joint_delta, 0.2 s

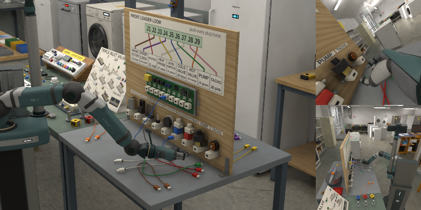R joints -69 73 68 -40 84, 318 777 75, -29 93 -23, 96 29 -3, 18, tips 14 24 124, 16 70 125, 6 43 75. Torso joints 668. Base. Camera 2172 91 995, -90 27 -33, 29 96 -1

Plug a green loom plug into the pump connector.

R515463558534429499t501500500i499500500m500500500 B500500500
